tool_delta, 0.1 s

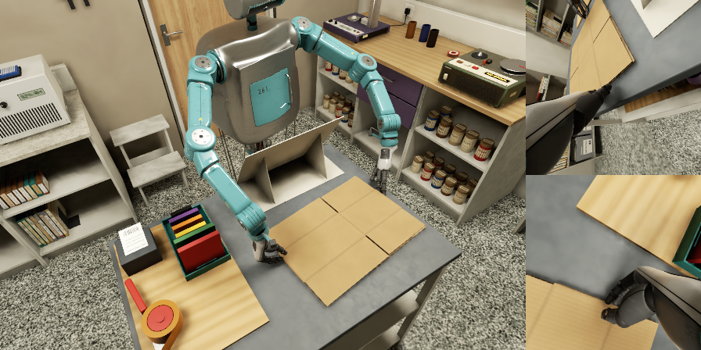R -8 939 597, 73 66 19, -63 75 -18, 14, tips 15 35 125, 21 59 125, 4 70 128. L 446 962 963, 39 92 1, 45 -20 87, 27, tips 56 -104 74, 24 -141 100, 2 -151 105. Base. Camera 972, -5 69 72, 100 7 0

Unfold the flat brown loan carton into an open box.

R493475503502499500499t500500500i500499500m498498501 L503496501499500502503t500500500i505497497m504497497 B500500500
